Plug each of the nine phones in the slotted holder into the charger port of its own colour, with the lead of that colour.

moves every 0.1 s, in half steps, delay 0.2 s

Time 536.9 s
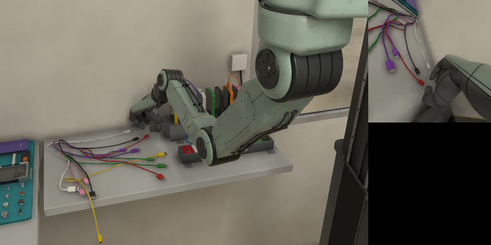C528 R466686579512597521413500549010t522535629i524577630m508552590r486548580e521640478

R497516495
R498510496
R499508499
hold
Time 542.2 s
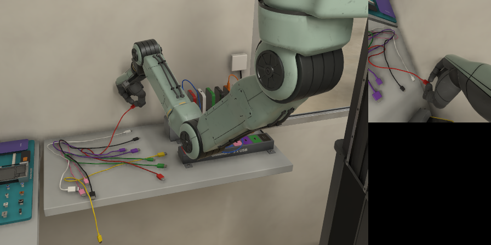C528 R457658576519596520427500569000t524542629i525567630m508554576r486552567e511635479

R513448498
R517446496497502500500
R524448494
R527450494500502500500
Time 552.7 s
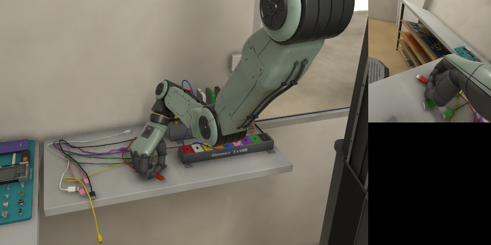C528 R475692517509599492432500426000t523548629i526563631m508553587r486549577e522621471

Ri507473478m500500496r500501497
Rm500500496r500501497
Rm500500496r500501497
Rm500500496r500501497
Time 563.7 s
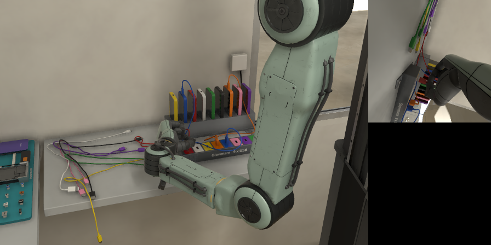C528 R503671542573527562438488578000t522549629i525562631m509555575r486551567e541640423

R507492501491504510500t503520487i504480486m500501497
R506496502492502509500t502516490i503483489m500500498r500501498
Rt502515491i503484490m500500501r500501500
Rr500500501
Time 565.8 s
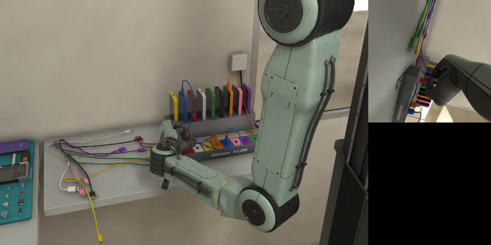C528 R503672542569530566435486575000t522549630i525562631m509554576r486552567e543640421

hold
R500508497i507472476
R500512497
R500518497
R499522499
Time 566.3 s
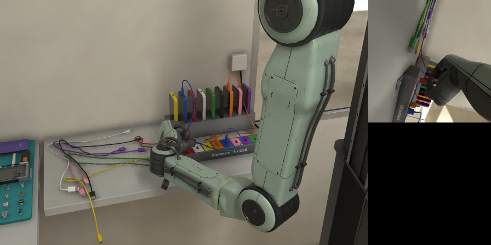C528 R503672542569530566435486575000t522549629i525562631m509554576r486552567e543640421

R500524500
R501522499
hold
R503518500499500499500
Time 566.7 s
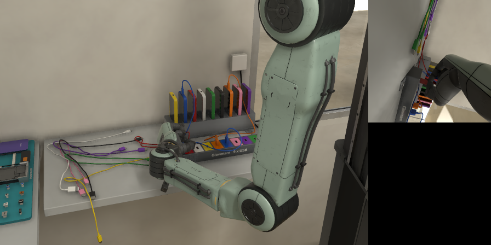C528 R503674542569530566435485575000t522549629i525563631m509554576r486552567e542640421

hold
R503516503
hold
hold
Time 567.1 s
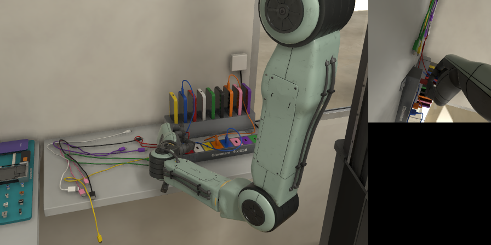C528 R502674541569530566435485574000t522549629i525563631m509554576r486552567e543640421

R501510501t504523483i505478482m500499502r500499502
R500502500500500500500t502507493i502494493m500498508r500497507
R501500501t500492499i499509499m499501509r500498508
R501500501t500488500i498513500m499500511
R500498500t500487501i497514501r500500507
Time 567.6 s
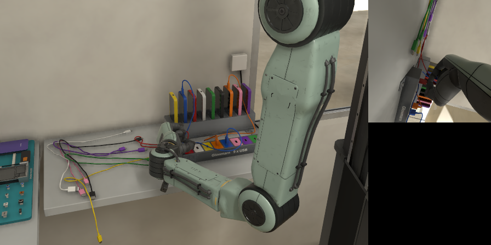C528 R502674541568530566435485574000t523549628i526563630m509552580r486549571e543641421

R499494499t500492501i499507501m500500503r500499505
R493490493t500498500i500501500m500499502
R488484487t500501500
R479480481497500503500
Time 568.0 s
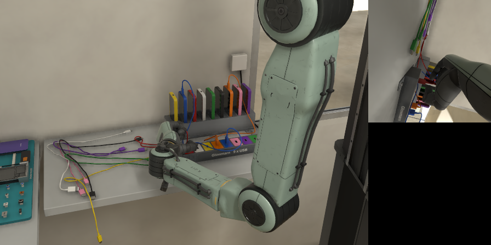C528 R502673541569530566435485574010t522536629i523577630m508553588r486549579e543641421

R473478479493502507500
R470476479488506516500
R468476482480506525500
R468480488474508533500
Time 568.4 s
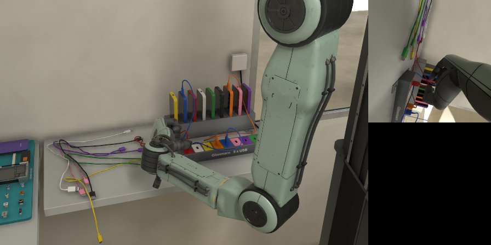C528 R497669537568536564436485576007t522537629i524576630m508552590r486548579e543641420

R471484493468510542500
R476490500463512547500
R479494505460512550500
R481494507459512552500
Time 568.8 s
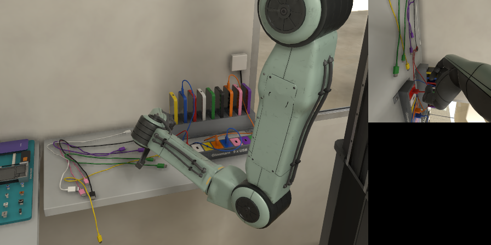C528 R490666534557566549446485583007t522537629i524576630m508552590r486548579e539640423

R482496508460512550500
R482502514466510545500
R481508518471508539500
R480514522478506528500
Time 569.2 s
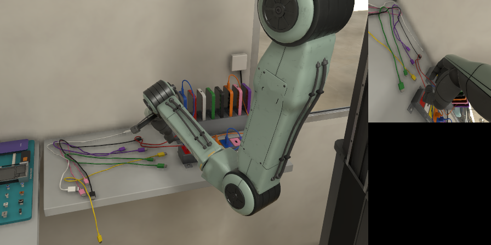C528 R484666534529593521458493590007t522537629i524576630m508552590r486548579e535639431

R480520528484506518500
R481524531492504509500
R481524534
R483522531
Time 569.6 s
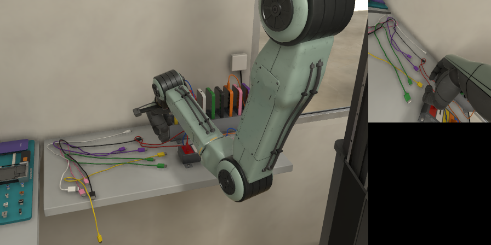C528 R479670539512599505463500593007t522537629i524576630m508552590r486548579e533637440

R487518523501500499500
R491514516503500497500
R494510510
R498504506
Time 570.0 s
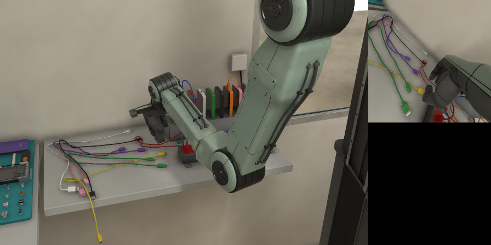C528 R476675546512599504463501593007t522537629i524576630m508552590r486548579e529635445

hold
hold
hold
R500504503501502499500
R502510507503506497500
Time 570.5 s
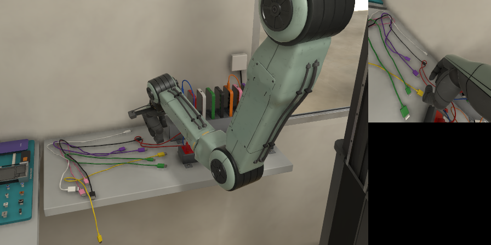C528 R475676547513599505463500593007t522537629i524576630m508552590r486548579e529634446

R502516513505512494500
R501524517509516492500
R501528520511518491500
R502532518509518490500
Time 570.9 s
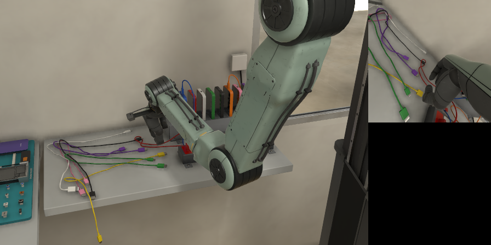C528 R476678548516599506468499595007t522537629i524576630m508552590r486548579e528634447

R501532514507514493500
R502530510505508497500
R500524506
R501518501501500499500
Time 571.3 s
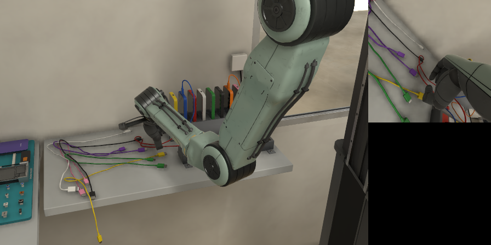C528 R477685553523597510480495598007t522537629i524576630m508552590r486548579e524632448

R500512500
R500508500
hold
hold
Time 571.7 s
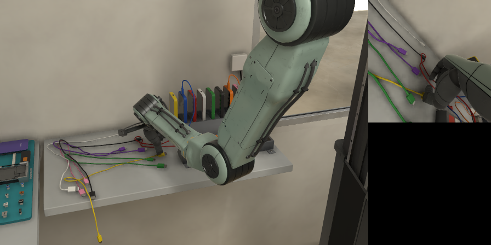C528 R477689554524596511481493598007t522537629i524576630m508552590r486548579e524632449

hold
R500500500t500502500i500497500
Rt500503500i500495500
Rt500503500
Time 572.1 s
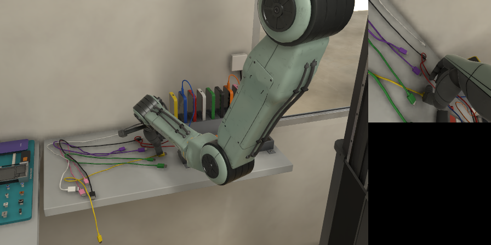C528 R477690554524596511481493598007t522537629i524576630m508552590r486548579e524632449

Rt500503500i501495500
Rt500503500i501495500
Rt500503500i501495500
Rt500503500i500495500
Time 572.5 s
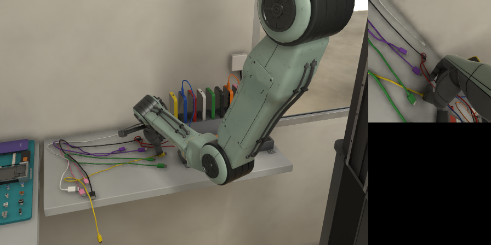C528 R477690554524596511481493598002t522540629i524571631m508552590r486548579e524632449

Rt500504500i500495500
Rt500504500i500495500
Rt500504500i501495499
Rt500504500i501495499
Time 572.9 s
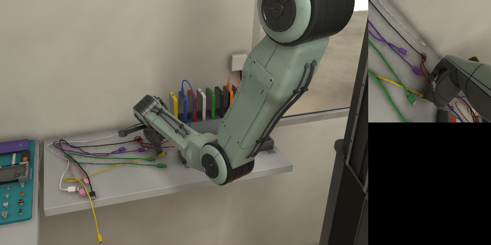C528 R477690554524596511481493598000t522544629i525565631m508552590r486548579e524632449

Rt500505499
Rt500501499i500499499
Rt501513493i502488492m500500498r500500499
Rt504523485i505478483m500499496r500500496
